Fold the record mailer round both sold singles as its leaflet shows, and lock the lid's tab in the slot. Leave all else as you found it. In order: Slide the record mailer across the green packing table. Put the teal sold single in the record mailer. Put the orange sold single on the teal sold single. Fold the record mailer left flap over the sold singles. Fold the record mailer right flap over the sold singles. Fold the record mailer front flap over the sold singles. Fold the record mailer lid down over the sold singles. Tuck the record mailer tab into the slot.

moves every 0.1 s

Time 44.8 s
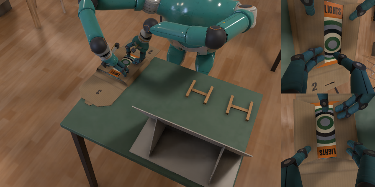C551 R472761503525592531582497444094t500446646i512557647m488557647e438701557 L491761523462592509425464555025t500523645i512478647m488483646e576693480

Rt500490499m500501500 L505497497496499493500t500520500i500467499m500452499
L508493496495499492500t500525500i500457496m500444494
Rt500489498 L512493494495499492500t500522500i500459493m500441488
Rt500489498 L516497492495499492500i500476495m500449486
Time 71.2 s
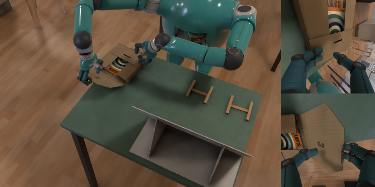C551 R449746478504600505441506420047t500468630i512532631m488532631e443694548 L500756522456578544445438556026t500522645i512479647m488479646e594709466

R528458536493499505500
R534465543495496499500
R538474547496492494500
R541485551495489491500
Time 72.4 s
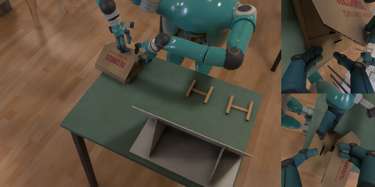C551 R487743522537592487482493402047t500467630i512531630m488532631e440692601 L500756522456579544445438556026t500522645i512478647m488479647e594709466

Ri500501500
R499501500500500500500
Rm500499500
hold
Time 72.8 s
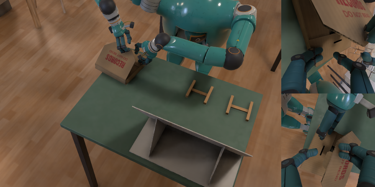C551 R487743522537592487482493402048t500467630i512532630m488533631e440692601 L500756522456579544445438556026t500522645i512478647m488479647e594709466

R500503501e499504501 Li500486503
R502515508497500500500m500498500
R504527514494500501500
R502531511493500501500
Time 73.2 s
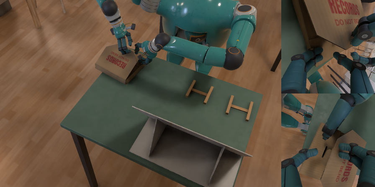C551 R488750526536591481483487402048t500467630i512532630m488532631e441694606 L500756522456579544445438556026t500522645i512478647m488479647e594709466

R500529503492500501500
R497523497493500501500
R495517494494500501500e500511503
R495512493498500501500e495513499
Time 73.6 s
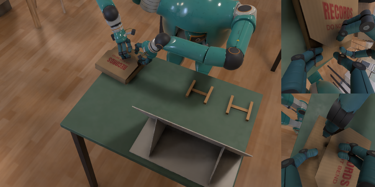C551 R487759524535590473483477404047t500467630i512532630m488530630e443696611 L500756522456579544445438556026t500522645i512478647m488479647e594709466

R496507494501500500500
R496504495503500499500m500501501 Li500487502
R496503495504500499500m500502502
R496503496
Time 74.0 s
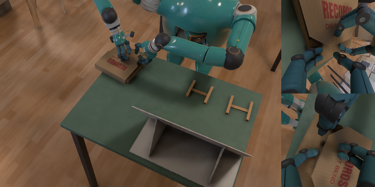C551 R485760522535590476483481403046t500467630i512532630m488529629e441697608 L500756522456579544445438556026t500522645i512478647m488479647e594708466

R496503496503500499500m500503503
R496503496503500499500m500504503
R495504495m500504503
R495504494502500500500m500505503 Lm500482503
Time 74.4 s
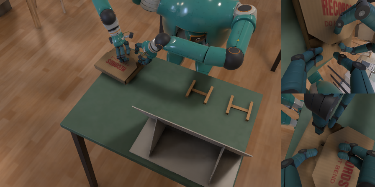C551 R485760521536591478483483403048t500466629i512532630m488530630e440696605 L500756522456579544445438556026t500522645i512478647m488479647e594709466

R495504495502500500500
R496503496t500502500m500505503
hold
hold
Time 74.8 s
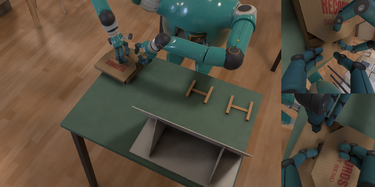C551 R484761520536591479483485403048t500467630i512532630m488532631e440696603 L500756522456579544445438556026t500522645i512479647m488479647e594709466

R498502498499500500500m500503501
R498501497498500500500 Lm500481503
R497501496
R496502495501499500500t500502500m500501500
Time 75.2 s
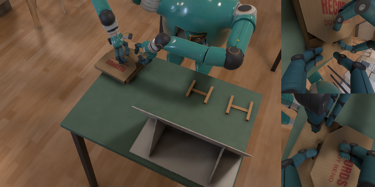C551 R484760520536591478483483403051t500465629i512532630m488535632e440696604 L500756522456579544445438556026t500522645i512478647m488479647e594709466

R496502495m500499500
R496502496500500500500m500498499 Li500488502
Rt500505499
Rm500498499
R497502497t500506499
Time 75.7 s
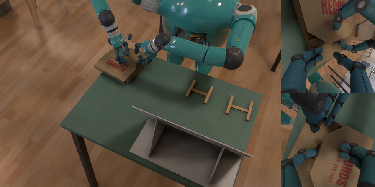C551 R484761520536591479482485403051t500465630i512532630m488533631e440696603 L500756522456578544445438556026t500522645i512479647m488479646e594709466

R499502500500499500500
R502502503501499500500t500507499 Li500488503
R503502505503500500500
R503503505505500499500t500504500
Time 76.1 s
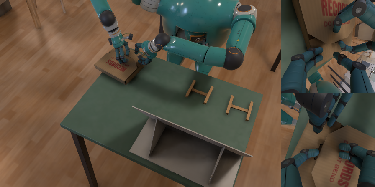C551 R484761521536592482482488402045t500471629i512532630m488533631e440696603 L500756522456579544445438556026t500522645i512479647m488479646e594709466

R503503503507499498500t500499501m500498500
R502503502509499498500t500497501
R502504503510500498500t500496500 Lm500480504
R501504503508500498500
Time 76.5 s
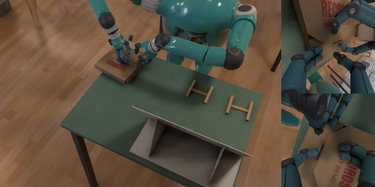C551 R485761522538592492483499401048t500468629i512532630m488534629e438695597 L500756522456578544445438556026t500522645i512479647m488479647e594708466

R501500503503500499500m500497502
R501496502498500500500
R500490501497500500500m500497502
R500486500498500500500m500499500
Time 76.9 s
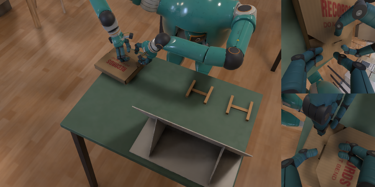C551 R485758523538592491483497402047t500467629i512532630m488531631e439695599 L500756522456579544445438556026t500522645i512478647m488479647e594708466

R500490499m500501500
R499495499 Lm500480503
hold
hold
hold
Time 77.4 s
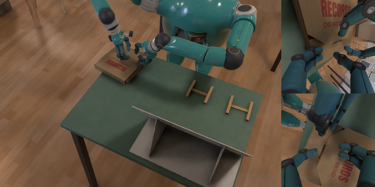C551 R485756523538592490483497402048t500467629i512532630m488532631e439695600 L500756522456579544445438556026t500522645i512478647m488479647e594708466

R494487503t500497506i500509511m500509511 L507498497t500508500i500479501m500471501
R486473507t500488515i500513516m500513515 L513484491t500517500i500468499m500460498
R477466512t500477515i500520513m500519513 L520472483t500524500i500460495m500452493
R471467515t500474510i500524507m500524507e505510520 L525468478t500527500i500475497m500465493
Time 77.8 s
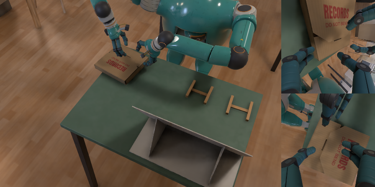C551 R480746526538592490483496402073t500455642i512546645m488545644e441696605 L505749517457579544444439556072t500537646i512451647m488445646e600705464

R473474515t500471503i500524503m500524503e504510515 L524473479t500527500i500484499m500487499
R479482512t500480500i500516501e503506511 L518481483t500527500i500490502m500494503
R487490507i500512499m500512499e502501506 L511489490t500519500i500492502m500499504
R494496503t500495499 L505496496i500492501m500498502
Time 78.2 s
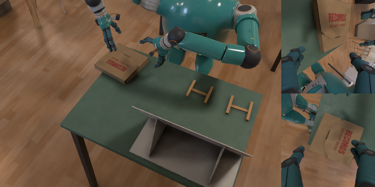C551 R470737531538592490483496402126t500427646i512570647m488570647e442699611 L513740510456579544445438556123t500569646i512431647m488426646e609702462

Rt500498500 L501499499t500506499i500495500
R499500500
Rm500501500
hold
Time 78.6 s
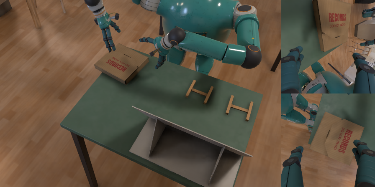C551 R470737531538592490483497402126t500425646i512574646m488574646e442699611 L513740510457579544445438556126t500575645i512426647m488426646e610702462

hold
hold
hold
L501500500
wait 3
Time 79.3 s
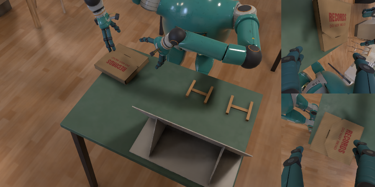C551 R470737531538592490483497402126t500425646i512574646m488574646e442698611 L513740510457579544445438556126t500575645i512426647m488426646e610702462

hold
hold
hold
hold
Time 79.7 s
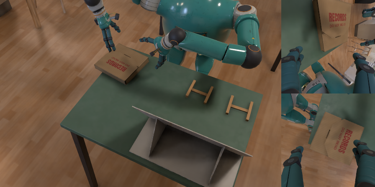C551 R470737531538592490483497402126t500425646i512574646m488574646e442698611 L513740510457579544445438556126t500575645i512426647m488426646e610702462

hold
hold
hold
hold
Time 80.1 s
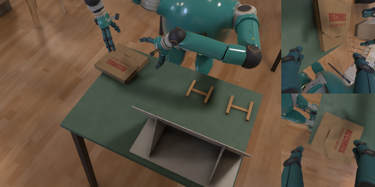C551 R470737531538592490483497402126t500425646i512574646m488574646e442698611 L513740510457579544445438556126t500575645i512426647m488426646e610702462

done
